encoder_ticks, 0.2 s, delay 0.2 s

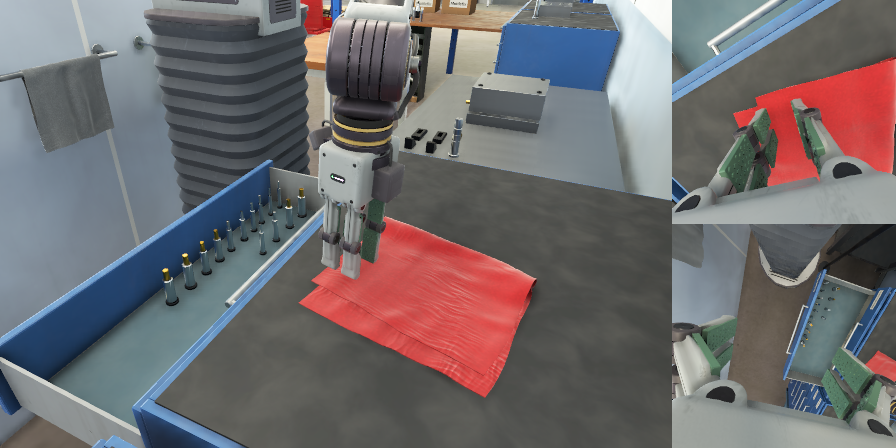R joints 118 13 -81 91 -62 104 -96, 424 75 626, 0 0 -100, 0 100 0, 112. L joints 90 53 -114 41 111 -76 64, 651 636 241, -1 -5 -100, -98 18 0, 30. Torso joints 475. Camera 1079 810 565, -77 -35 -52, -42 91 1
3392,2202,1127,3089,1347,3226,951,112,3075,2646,756,2510,3311,1185,2780,30,475

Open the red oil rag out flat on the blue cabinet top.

3393,2201,1127,3089,1347,3226,952,112,3066,2619,766,2466,3320,1170,2765,30,475
